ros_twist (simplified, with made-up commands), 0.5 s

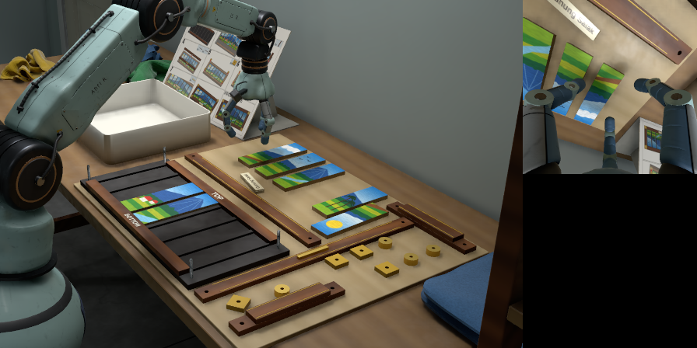R 571 204 885, -2 -1 -100, 0 100 -1, 80, tips 0 -48 147, 41 24 146, -42 24 147. Base. Camera -339 -1172 1561, 51 75 -43, 83 -56 2

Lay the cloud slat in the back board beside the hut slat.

twist: {linear: {x: 0.032, y: 0.007, z: -0.052}, angular: {x: 0.00, y: 0.00, z: 0.00}}
gripper: {position: 0.080}
thumb: {thumb_x: 0.000, thumb_y: 0.000, thumb_z: 0.000}
index: {index_x: 0.000, index_y: 0.000, index_z: 0.000}
middle: {middle_x: 0.000, middle_y: 0.000, middle_z: 0.000}
cmd_vel: {linear: {x: 0.000, y: 0.000}, angular: {z: 0.000}}
